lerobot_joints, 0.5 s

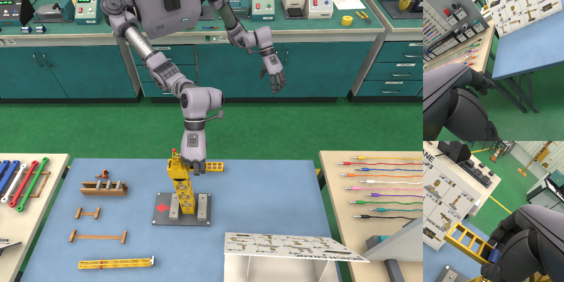R joints 56 -14 56 -31 -82 35, 728 -194 1078, 1 -2 -100, 87 -49 2, 23, tips 15 28 124, 22 65 125, 5 65 125, -12 42 56, -28 40 51. L joints -11 28 138 19 -87 20, 396 329 968, 0 0 -100, -100 0 0, 96, tips 15 12 123, 26 -105 124, 5 -106 125, -16 -106 122, -40 -102 103. Torso joints 494. Base. Camera 1168 -354 1802, -56 26 -79, 47 88 -4
{"right_j1.pos": 56.3, "right_j2.pos": -13.9, "right_j3.pos": 55.7, "right_j4.pos": -31.4, "right_j5.pos": -81.7, "right_j6.pos": 34.5, "right_grip.pos": 24, "right_thumb_x.pos": 14.6, "right_thumb_y.pos": 27.7, "right_thumb_z.pos": 123.8, "right_index_x.pos": 22.1, "right_index_y.pos": 65.4, "right_index_z.pos": 125.3, "right_middle_x.pos": 5.0, "right_middle_y.pos": 65.4, "right_middle_z.pos": 125.2, "right_ring_x.pos": -11.7, "right_ring_y.pos": 42.0, "right_ring_z.pos": 55.8, "right_little_x.pos": -27.6, "right_little_y.pos": 39.6, "right_little_z.pos": 50.8, "left_j1.pos": -10.7, "left_j2.pos": 27.9, "left_j3.pos": 137.8, "left_j4.pos": 18.7, "left_j5.pos": -86.6, "left_j6.pos": 20.2, "left_grip.pos": 100, "left_thumb_x.pos": 15.1, "left_thumb_y.pos": 12.0, "left_thumb_z.pos": 123.1, "left_index_x.pos": 25.9, "left_index_y.pos": -105.5, "left_index_z.pos": 124.4, "left_middle_x.pos": 5.0, "left_middle_y.pos": -106.2, "left_middle_z.pos": 125.3, "left_ring_x.pos": -16.1, "left_ring_y.pos": -106.3, "left_ring_z.pos": 121.7, "left_little_x.pos": -39.7, "left_little_y.pos": -102.1, "left_little_z.pos": 103.2, "t1.pos": 494.2, "forward.pos": 0.0, "left.pos": 0.0, "turn_left.pos": 0.0}

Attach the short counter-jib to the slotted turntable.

{"right_j1.pos": 55.2, "right_j2.pos": -13.8, "right_j3.pos": 55.2, "right_j4.pos": -31.6, "right_j5.pos": -80.2, "right_j6.pos": 35.1, "right_grip.pos": 8, "right_thumb_x.pos": 18.8, "right_thumb_y.pos": 60.2, "right_thumb_z.pos": 110.9, "right_index_x.pos": 20.1, "right_index_y.pos": 47.3, "right_index_z.pos": 119.1, "right_middle_x.pos": 5.0, "right_middle_y.pos": 48.4, "right_middle_z.pos": 117.9, "right_ring_x.pos": -11.5, "right_ring_y.pos": 41.6, "right_ring_z.pos": 56.5, "right_little_x.pos": -27.3, "right_little_y.pos": 39.3, "right_little_z.pos": 51.5, "left_j1.pos": -10.7, "left_j2.pos": 27.9, "left_j3.pos": 137.8, "left_j4.pos": 18.7, "left_j5.pos": -86.6, "left_j6.pos": 20.2, "left_grip.pos": 100, "left_thumb_x.pos": 15.0, "left_thumb_y.pos": 12.0, "left_thumb_z.pos": 123.1, "left_index_x.pos": 25.9, "left_index_y.pos": -105.4, "left_index_z.pos": 124.4, "left_middle_x.pos": 5.0, "left_middle_y.pos": -106.2, "left_middle_z.pos": 125.3, "left_ring_x.pos": -16.1, "left_ring_y.pos": -106.3, "left_ring_z.pos": 121.7, "left_little_x.pos": -39.7, "left_little_y.pos": -102.0, "left_little_z.pos": 103.2, "t1.pos": 494.3, "forward.pos": 0.0, "left.pos": 0.0, "turn_left.pos": 0.0}
